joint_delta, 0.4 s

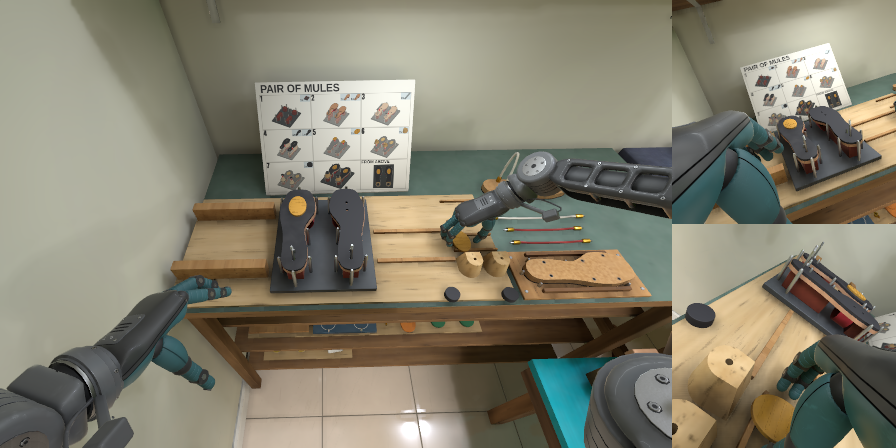R joints 64 111 -95 94 143 -53 -91, 300 -606 911, 1 1 -100, 69 72 1, 56, tips 15 12 125, 23 82 126, 6 82 126, -10 40 66. L joints 36 7 -28 120 50 -93 19, 437 -51 1107, -14 -39 -91, -70 69 -18, 96, tips 15 12 123, 21 -106 124, 4 -106 125, -13 -107 122. Torso joints 362. Head -46 50. Camera 213 -56 1522, 44 -46 -77, -72 -69 0

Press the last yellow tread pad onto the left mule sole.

R500497494497502504495501t500500500i500501500m500501500r500500500 E501500
